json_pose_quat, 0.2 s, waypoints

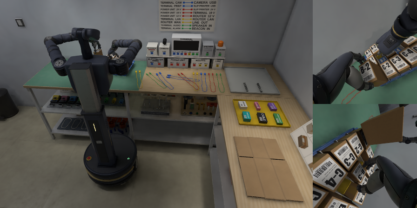R 688 -24 145, 49 -23 -84, 18 97 -16, 61, tips 15 9 125, 24 85 125, 6 85 125, -10 41 65, -22 40 58. L 616 119 255, -1 0 -100, -98 18 1, 73, tips 15 -4 125, 24 -91 125, 6 -92 125, -10 -42 56, -22 -42 51. Base. Camera -1300 -551 1091, 78 4 -62, 3 -100 -3
{"right": {"position": [0.688, -0.024, 0.145], "rotation": [0.263, 0.064, 0.957, -0.101], "gripper": 0.061, "thumb": [0.015, 0.009, 0.125], "index": [0.024, 0.085, 0.125], "middle": [0.006, 0.085, 0.125], "ring": [-0.010, 0.041, 0.065], "little": [-0.022, 0.040, 0.058]}, "left": {"position": [0.616, 0.119, 0.255], "rotation": [0.006, 0.640, -0.768, -0.003], "gripper": 0.073, "thumb": [0.015, -0.004, 0.125], "index": [0.024, -0.091, 0.125], "middle": [0.006, -0.092, 0.125], "ring": [-0.010, -0.042, 0.056], "little": [-0.022, -0.042, 0.051]}, "base": [0.000, 0.000, 0.000]}

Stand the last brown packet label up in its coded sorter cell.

{"right": {"position": [0.675, -0.062, 0.162], "rotation": [0.261, 0.065, 0.958, -0.101], "index": [0.024, 0.084, 0.125], "ring": [-0.010, 0.040, 0.065], "little": [-0.022, 0.040, 0.060]}, "left": {"position": [0.651, 0.088, 0.255], "rotation": [0.004, 0.640, -0.768, -0.001], "gripper": 0.058, "thumb": [0.016, -0.029, 0.123], "index": [0.022, -0.078, 0.125], "middle": [0.006, -0.081, 0.124], "ring": [-0.010, -0.043, 0.056], "little": [-0.021, -0.042, 0.051]}}
